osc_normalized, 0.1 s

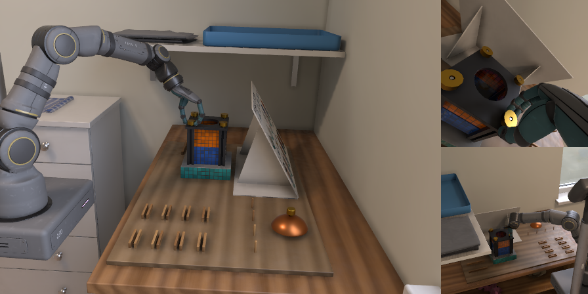R 431 357 995, -1 -1 -100, 98 -18 0, 24, tips 14 21 104, 20 57 105, 6 57 106. Base. Camera 601 -832 1344, -6 94 -34, 100 7 3

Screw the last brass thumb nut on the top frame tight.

[0.002, -0.005, -0.002, 0.002, 0.013, 0.300, 0.26, 0.000, 0.000, 0.000, 0.000, 0.000, 0.000, 0.000, 0.000, 0.000, 0.000, 0.000, 0.000]
